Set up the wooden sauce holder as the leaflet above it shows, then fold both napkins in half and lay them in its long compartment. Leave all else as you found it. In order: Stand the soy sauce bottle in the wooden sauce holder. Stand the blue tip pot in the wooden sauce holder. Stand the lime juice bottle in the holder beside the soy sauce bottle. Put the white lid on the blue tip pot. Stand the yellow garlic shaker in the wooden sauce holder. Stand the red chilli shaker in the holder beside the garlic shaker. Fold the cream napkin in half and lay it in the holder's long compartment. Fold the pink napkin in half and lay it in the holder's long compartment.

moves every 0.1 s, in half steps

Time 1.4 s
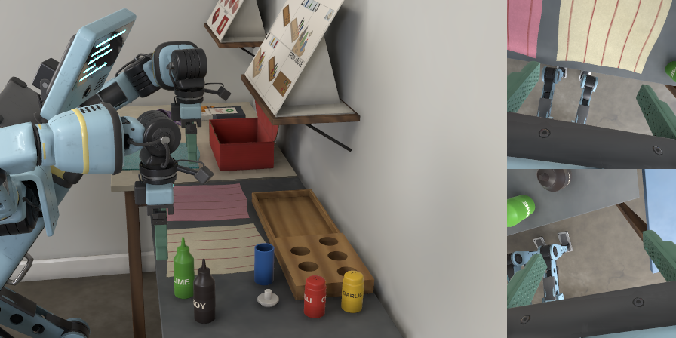C521 R459645542500600500512500401110e387593515 L465636641500600499513499401110e431603707

Re503472492 Le501476508
Re503472492 Le501478508
Re503470492 Le501478508
Re504470494 Le501476506
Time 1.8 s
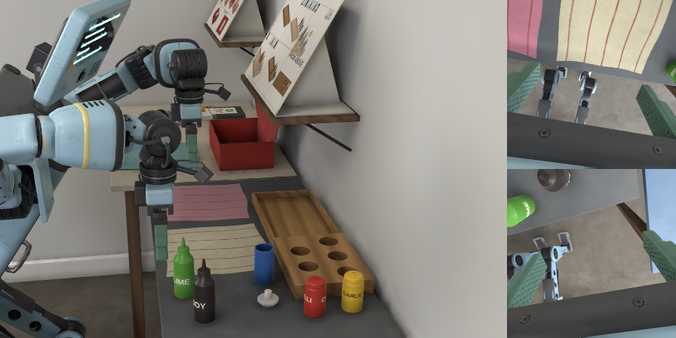C521 R459645542500600500512500401110e388587513 L465636641500600499513499401110e431598709

R498500501e504472494 Le501476506
Re504476494 Le502480504
Re503478497 Le502482504
Re503482497 L501498502e502486504
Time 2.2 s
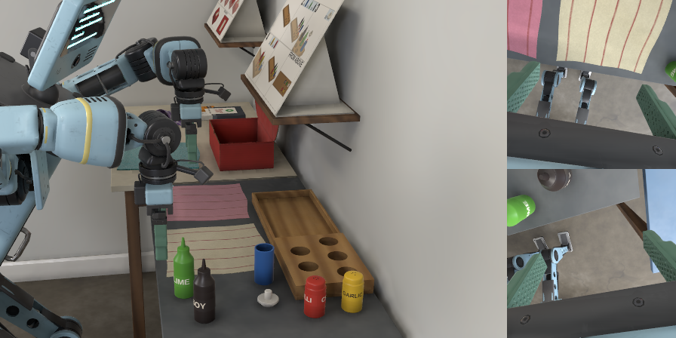C521 R459645542500600500512500401110e389581512 L465636641500600499513499401110e432593710

R500498500e503486497 Le501488502
Re501488497 L500498500
hold
R500498500
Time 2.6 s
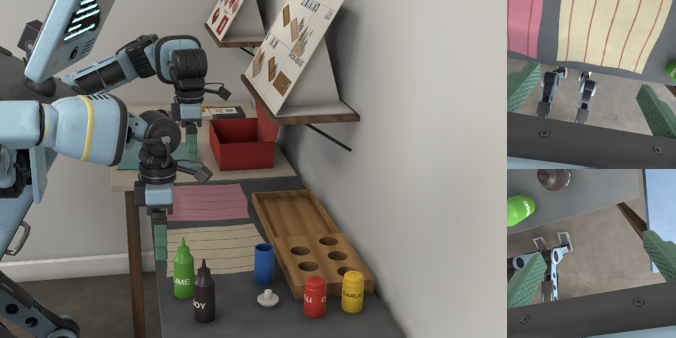C521 R459645542500600500512500401110e390579511 L465636641500600499513499401110e432591710

hold
hold
hold
hold
L487508525501500497460
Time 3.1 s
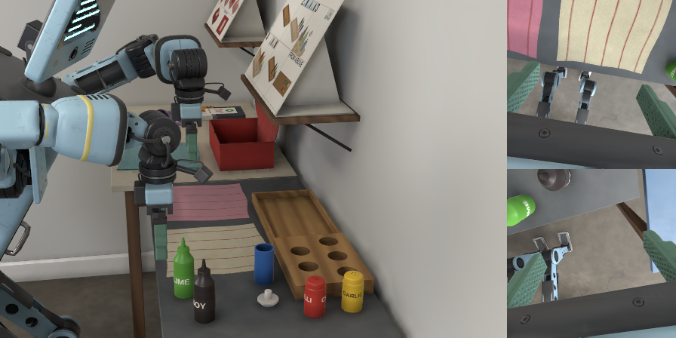C521 R459645542500600500512500401110e389579511 L465636642500600499513499401110e432591711

L475520553500500496460
L469526573500500496463
L464530582502500495500e478504589
L462532585502500495500e470504595
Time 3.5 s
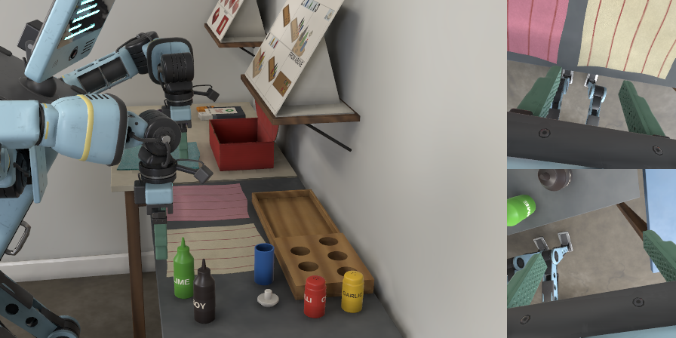C521 R459645542500600500512500401110e389579511 L458642658505600500513499401066e429592727

L461532588502500495500e467510592
L461534588502500495500e462518592
L461534588501500493500e456520588
L461532588502500495500e449520587
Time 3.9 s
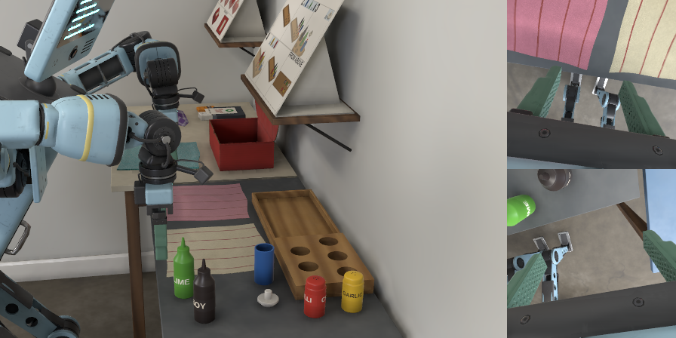C521 R459645542500600500512500401110e389578511 L449649677510599501513499401066e420595747

L461532588502500495500e443522583
L461532588502500495500e438526581
L461532588502500495500e431530577
L464530582502500495500e430530569
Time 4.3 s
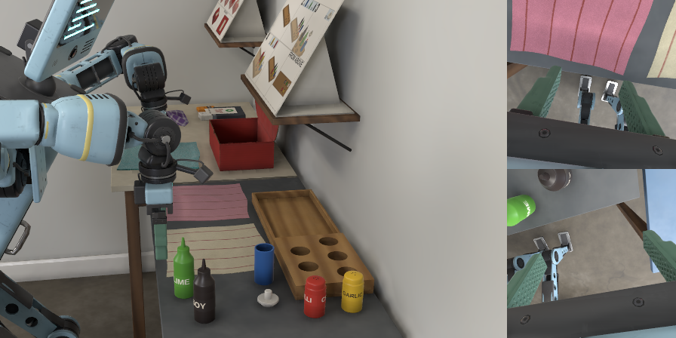C521 R459645542500600500512500401110e389578511 L441657696515599502513500401066e407601765

L467528572502500495500e432532559
L472522559e441524544
L479518547501500497500
L490508526
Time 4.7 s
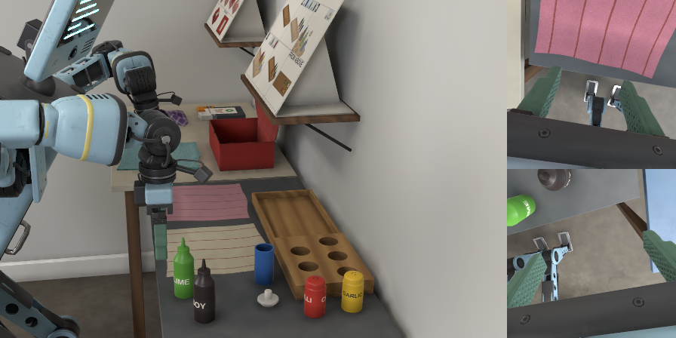C521 R459645542500600500512500401110e389578511 L436661708518598502513500401066e393607776

hold
hold
hold
hold
R499500498
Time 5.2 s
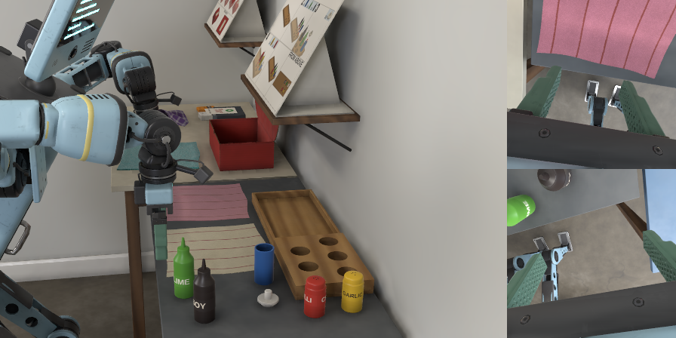C521 R459645542500600500512500401110e390578511 L436661708518598502513500401066e392608777

R498500496500502500500
R497500493502504499500
R493500490502504499500
R492500486502506499500
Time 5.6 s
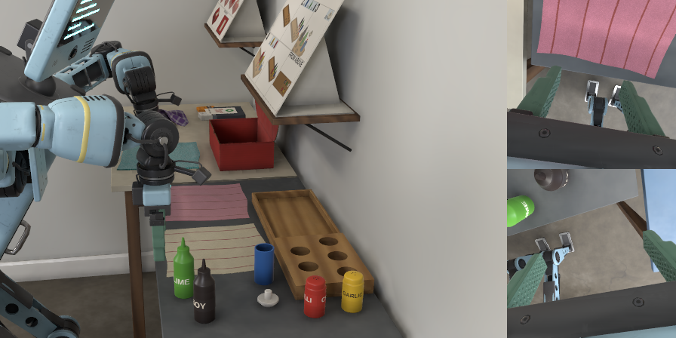C521 R458645540501600501510501401110e388579510 L436661708518598502513500401066e392608777

R491500484504508498500e482518484
R488502483504508498500e480526480
R486504484504508498500e478526481
R486506484505510498500e478528481
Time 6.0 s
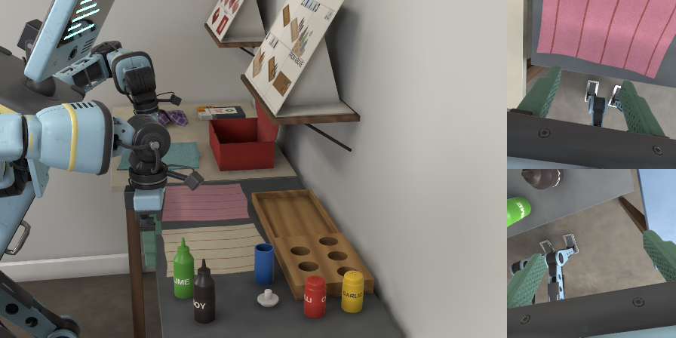C521 R456645537502600503504503400110e384584507 L436661708518598502513500401066e392608777

R486508484505510498500e478534479 L500500500
R487510486508510499500e479538479
R487512491508510499500e482542480
R489514494508508499500e484546479
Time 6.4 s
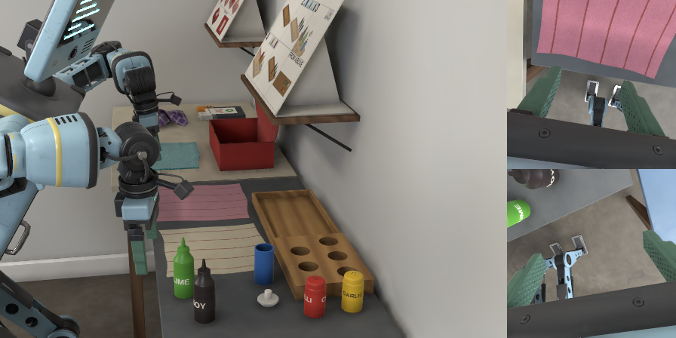C521 R453647534505599509497509400110e379592502 L436661708518598502513500401066e392608777

R491516500509508500500e491550480
R493516503509506500500e494550483
R495518509508504499500e497554484
R500518515508504499500e504556485
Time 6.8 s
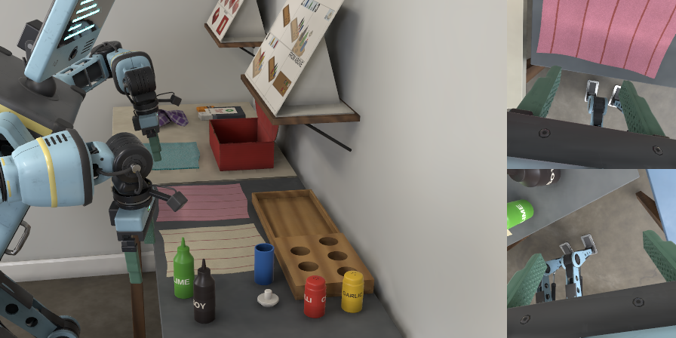C521 R451651535506599515492516402110e377603498 L436661708518598502513500401066e392608777

R503516521508502499500e512556488
R505516526506500499500e518552492
R508512532506498499500e524546496
R511510534504496498500e530544498
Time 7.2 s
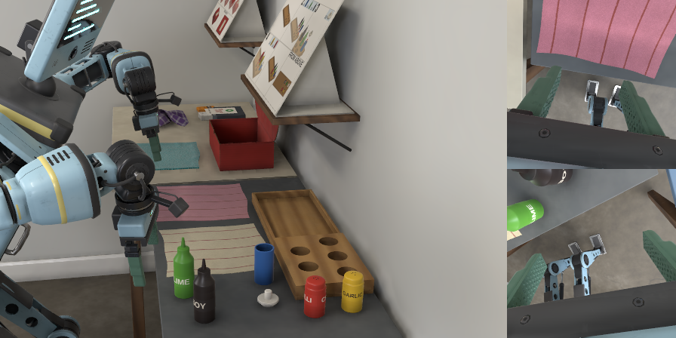C521 R453654540507598521492521403110e381614496 L436661708518598502513500401066e392608777

R513504538501494497500e537542499
R514502540501494497500e541534503
R516498541501492497500
R516496541498492496500
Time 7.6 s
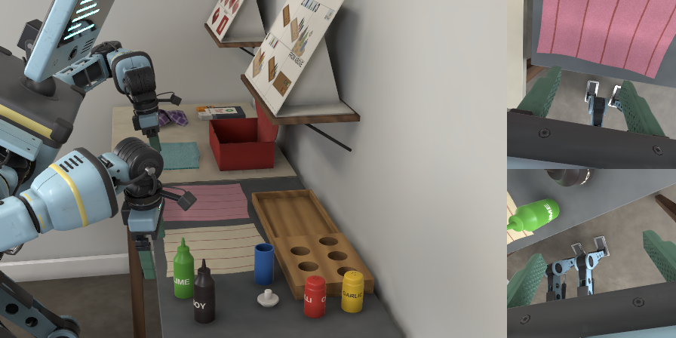C521 R456655549508597522497522403110e389622497 L436661708518598502513500401066e392608777

R516490541496492495500e547516512 Le499500498
R515488539493492494500e545506513 Le498500501
R515484537492492493500e542500512
R514484535492492493500e541500512
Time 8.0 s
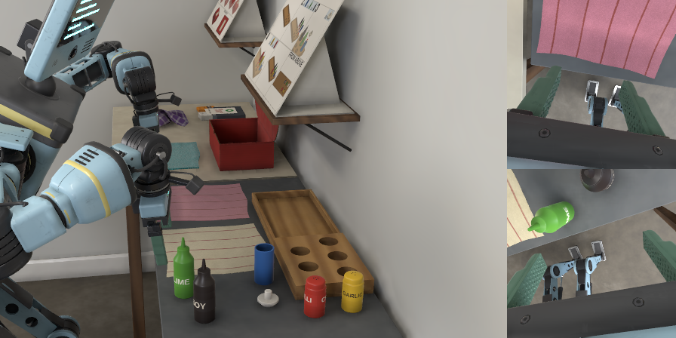C521 R459652557511598518504517402110e399624499 L436661708518598502513500401066e392608777

R512482532490494493500e541492514
R511482530490494493500e537490514
R510482526490494493500e535486515
R509482525490494493500e529484511
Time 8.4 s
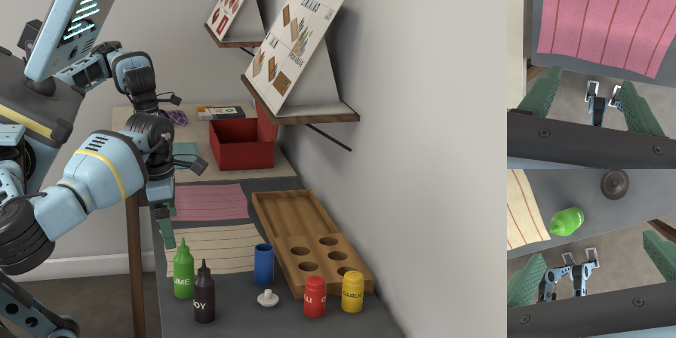C521 R462648564515598511509510401110e407622503 L436661708518598502513500401066e393608776

R509482520492496493500e527484512
R507484516493498494500e522488510
R504486514493498494500e518486510 Le500502500
R503488512493498494500e512486508
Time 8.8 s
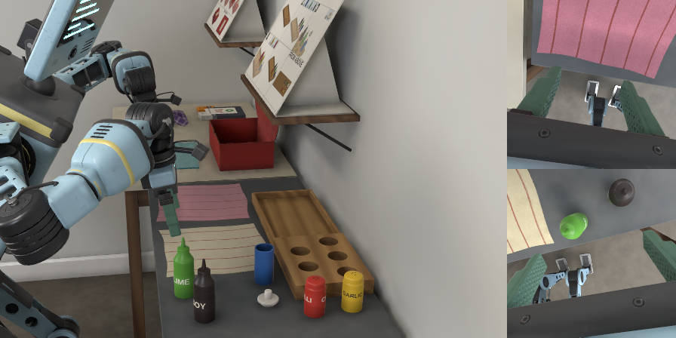C521 R463645567520598506512503401110e412619505 L436661708518598502513500401066e393607776

R503490507494498496500e510488507
R502492505
hold
R501498502499500498500
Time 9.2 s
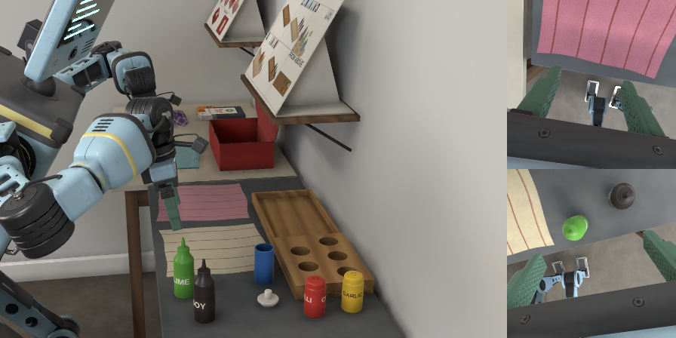C521 R464643569521598503513500401110e414617506 L436661708518598502513500401066e392608777

hold
R500500500
hold
hold
B509499502
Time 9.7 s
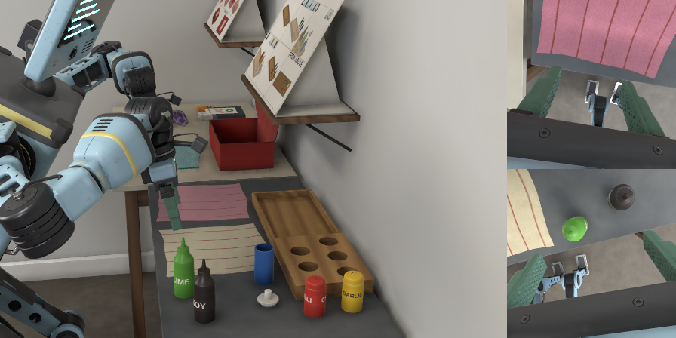C521 R464643569522597503513500401110e414617506 L436661708518598502513500401066e392608777

B524497506
B538496510
B545495511
B543495511
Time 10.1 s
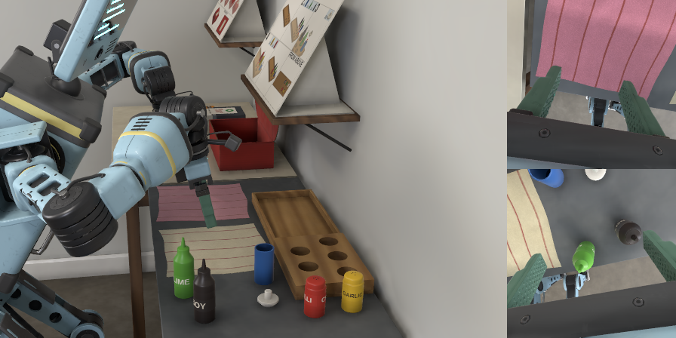C521 R483643573522598503516500401110e431617509 L451661711518598503515500401066e403608778

B532496508
B515498504
hold
hold
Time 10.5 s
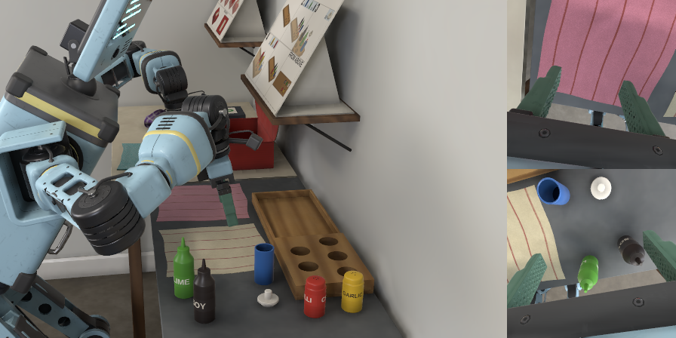C521 R489643574522598503517500401110e442617510 L456661712518598503517500401066e410608779

hold
hold
hold
hold
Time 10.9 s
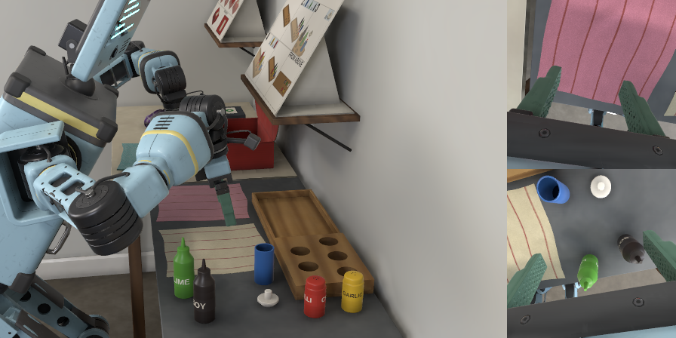C521 R489643574522598504517500401110e441617510 L455661712518598503517500401066e409608779

hold
R496504491500492496460
R493508479502482490460
R486512458503476488461
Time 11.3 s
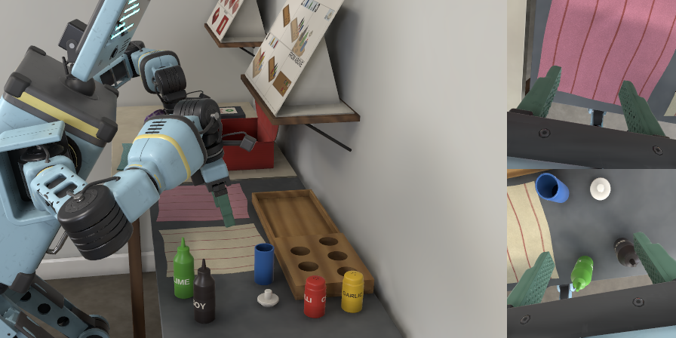C521 R488644571526596506525500403083e437618507 L456661713518598503517500401066e409608779

R480518441505474487500
R476522427505472487500
R474524422505470487500
R468526424507470486500
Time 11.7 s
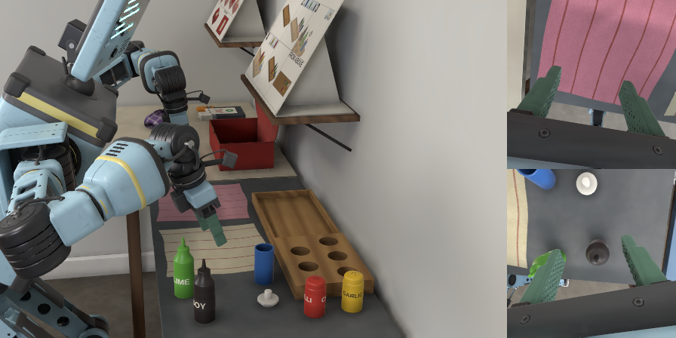C521 R482649556533593517545500411066e414622498 L455661712518598503517500401066e409608779

R463528431509470485500
R451530439509472485500e367522496
R442532449510472484500e368528509
R443532460511474486500e385528517
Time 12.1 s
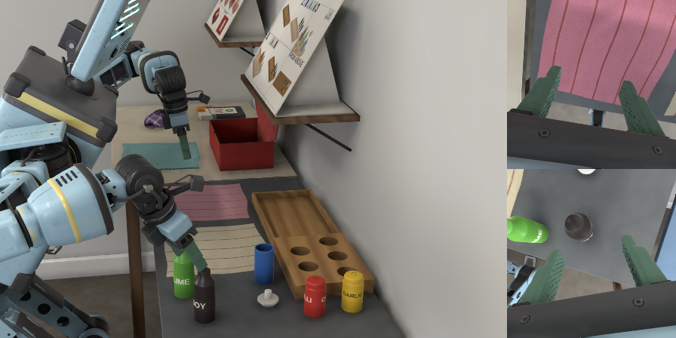C521 R471656543538587531563500422066e385627498 L455661712518598503517500401066e409608779

R449530470510478489500
R467522484508482490500
R482516495506486493500
hold
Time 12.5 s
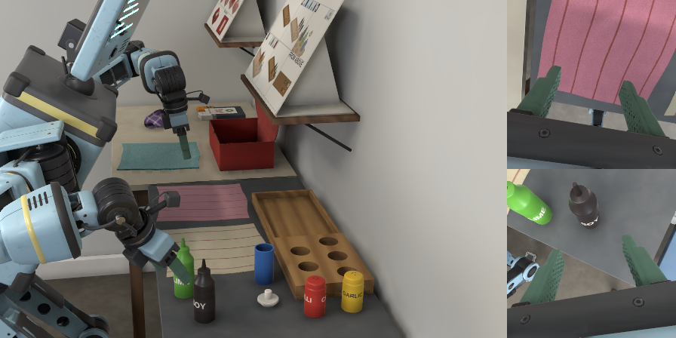C521 R465660541539582541572500431066e370631501 L455661712518598503517500401066e409608779

hold
R500500500
hold
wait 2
R516524521500500500506
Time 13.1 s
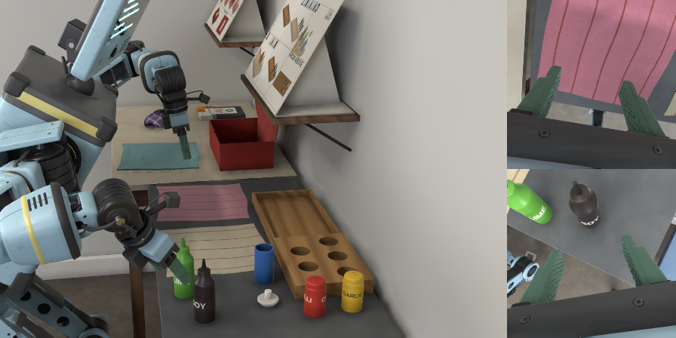C521 R465661541539582541572500431066e370631501 L455661712518598503517500401066e410608779

R532546543
R540554550
R538552546e555496486
R537552543e558500487
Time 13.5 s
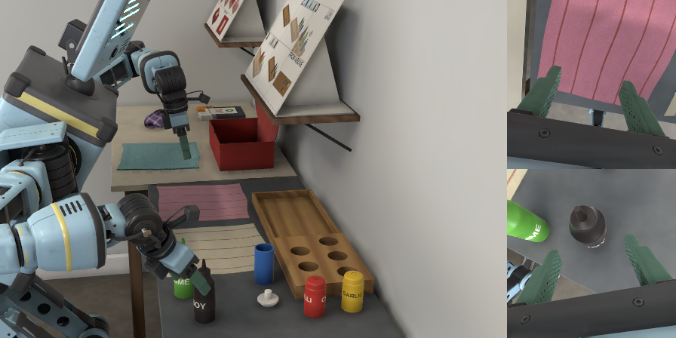C521 R474673551539583541572500431072e380629499 L455661712518598503517500401066e410608779

R536550541
R531542534500500500500
R525534526
R513518514
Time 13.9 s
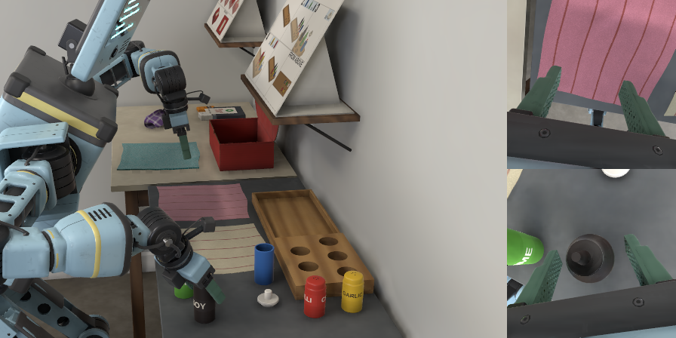C521 R480681558539583541572500431072e392628497 L455661712518598503517500401066e410608779

R504506505
hold
hold
R500500500500500500460
R498498501500500500460
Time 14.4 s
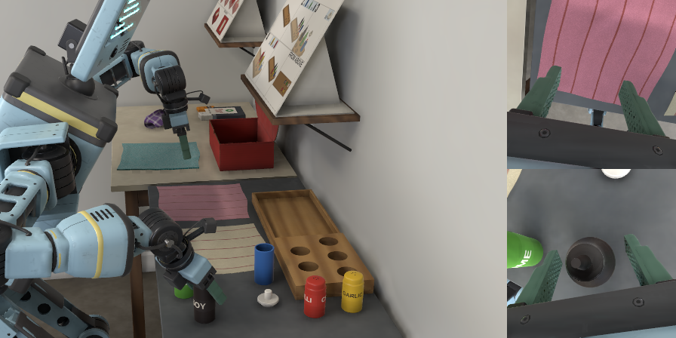C521 R480681558539583541572500431071e393628497 L455661712518598503517500401066e410608779

R498498501500500500460
R500500500500500500460
R500502500500500500460
R500500500500500500490
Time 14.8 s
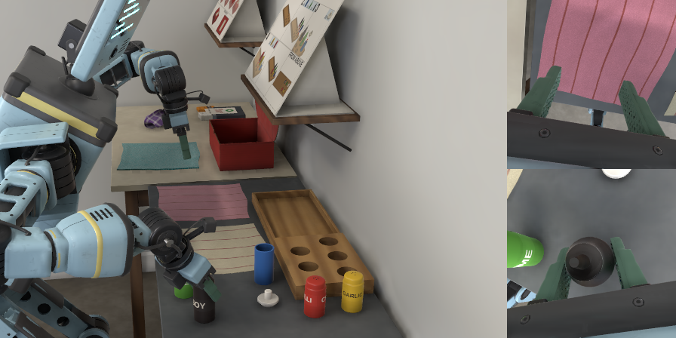C521 R480681558539583541572500431043e393628497 L455661712518598503517500401066e410608779

R503496501500500500490
R510476507500500500490
R521452517500502500500
R537440534500504500500
